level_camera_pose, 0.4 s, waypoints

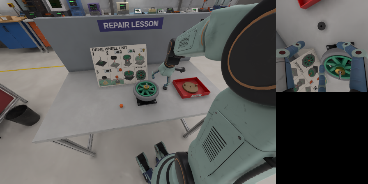R 161 412 486, -4 94 33, -61 24 -75, 95, tips 0 -60 147, 46 26 147, -47 27 147. Base. Camera 556, 0 75 66, 100 0 0
R540603372496594533439524425095t500500500i500500500m500500500 B500500500

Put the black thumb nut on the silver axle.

R555621381500600503439502421064t500513500i484491488m516490488
